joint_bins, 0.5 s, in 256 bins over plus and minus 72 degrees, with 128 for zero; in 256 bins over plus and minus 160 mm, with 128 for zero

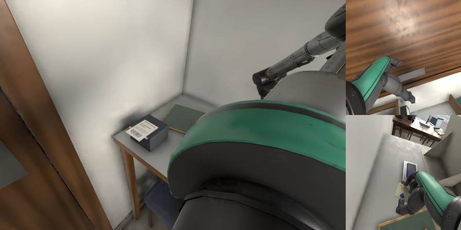R joints 32 137 -91 91 -66 72 -19, -67 -718 992, -2 -28 -96, -88 45 -11, 25, tips 16 19 107, 17 75 108, 6 44 65, -10 42 57, -22 41 52. L joints -31 13 30 137 122 -48 27, 346 220 1103, 21 -91 36, -98 -19 8, 96, tips 15 12 123, 21 -106 124, 4 -106 125, -13 -107 122, -28 -104 102. Torso joints 280. Base. Head -60 33. Camera 83 -77 1351, 37 -73 -58, -86 -50 8

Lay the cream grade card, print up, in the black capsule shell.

148 132 99 112 157 140 139 27 128 128 128 128 128 128 128 128 128 128 128 128 128 128 128 128 128 128 128 128 128 128 255 128 128 128 128 128 128 128 128 128 128 128 128 128 128 128 128 128 128 128 128 128
